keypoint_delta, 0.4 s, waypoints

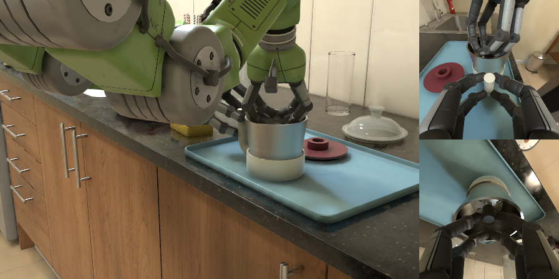R 113 237 858, 8 93 37, -98 1 19, 25, tips 18 -21 145, 18 20 146, -18 9 142, -18 -8 142. L 56 261 924, 48 51 -71, -83 0 -56, 7, tips 18 11 146, 18 -12 146, -18 -11 146, -18 10 146. Base. Camera 333, 0 30 95, 100 1 0

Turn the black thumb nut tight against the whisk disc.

R503482498482500507490500493t500503500i500500500m500500500r500500500 L499500500507499505495499497t500495498i501508497m501505498r501495498 B499500500
